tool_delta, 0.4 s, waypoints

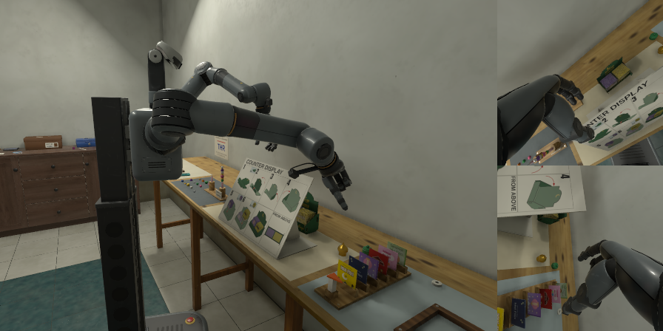R 284 275 823, 51 86 -9, 26 -6 96, 60, tips 17 -6 123, 28 98 125, 6 44 75, -13 41 66. L 72 181 1240, -35 91 -22, -79 -41 -46, 60, tips 17 -8 124, 27 -85 124, 6 -85 125, -16 -85 121. Base. Camera 518, 0 21 98, 100 -2 0

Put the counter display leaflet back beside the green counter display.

R499498501500500500499t500500500i500499500m500500500r500500500 L496500499500499500501t500500500i500500500m500500500r500500500 B500500500
